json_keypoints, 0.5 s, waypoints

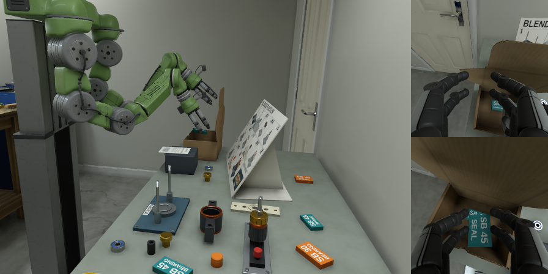R 501 136 127, 53 8 -84, 17 -98 1, 37, tips 18 -27 147, 18 27 147, -18 27 146, -18 -28 147. L 542 245 242, 76 -4 -65, -5 -100 0, 38, tips 18 27 146, 18 -27 146, -18 -27 146, -18 27 146. Base. Camera 474 -1178 432, 3 97 -26, 100 -2 3
{"right": {"points": [436.9, 126.0, 228.5, 495.6, 164.5, 127.0, 505.6, 108.0, 127.6], "thumb": [18.4, -26.5, 146.6], "index": [18.4, 26.8, 146.7], "middle": [-18.4, 27.3, 146.5], "ring": [-18.4, -27.5, 146.8]}, "left": {"points": [451.4, 250.5, 319.5, 540.9, 216.3, 241.7, 544.0, 274.5, 241.5], "thumb": [18.4, 27.1, 146.4], "index": [18.4, -27.1, 146.4], "middle": [-18.4, -27.5, 146.1], "ring": [-18.4, 27.2, 146.5]}, "base": [0.0, 0.0, 0.000]}

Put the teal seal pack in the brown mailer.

{"right": {"points": [443.4, 132.4, 229.7, 501.1, 171.8, 127.9, 511.1, 114.6, 128.0], "thumb": [18.4, -27.0, 146.5], "index": [18.4, 27.3, 146.4], "middle": [-18.4, 8.6, 140.7], "ring": [-18.4, -6.5, 139.8]}, "left": {"points": [451.8, 254.9, 325.9, 541.7, 219.9, 248.4, 544.8, 279.8, 248.2], "thumb": [18.4, 27.5, 146.5], "index": [18.4, -28.2, 146.5], "middle": [-18.4, -28.4, 146.2], "ring": [-18.4, 28.6, 146.4]}, "base": [0.1, 0.0, 0.000]}
